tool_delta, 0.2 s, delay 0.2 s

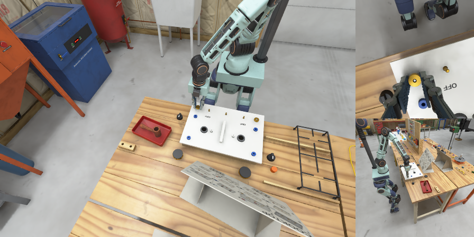R 65 771 609, 1 100 0, 94 -1 -33, 24. Base. Camera 1717, -5 82 56, 100 6 0

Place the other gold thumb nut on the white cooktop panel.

R500499500500500512514 B500500500
